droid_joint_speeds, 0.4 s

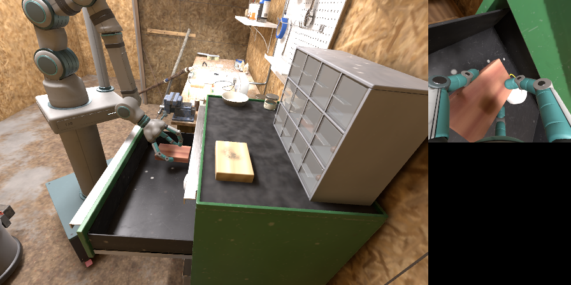R joints -43 6 45 119 -1 -40 61, 441 299 104, 56 52 -64, 83 -41 38, 81, tips 0 -61 179, 19 11 170, -57 36 179. Camera 1098 -174 693, -55 62 -56, 70 71 10

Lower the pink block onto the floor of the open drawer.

[0.00, 0.35, 0.17, -0.29, 0.00, -0.23, 0.00, 0.64, 0.000, 0.000, 0.000, 0.000, 0.000, 0.000, 0.000, 0.000, 0.000]
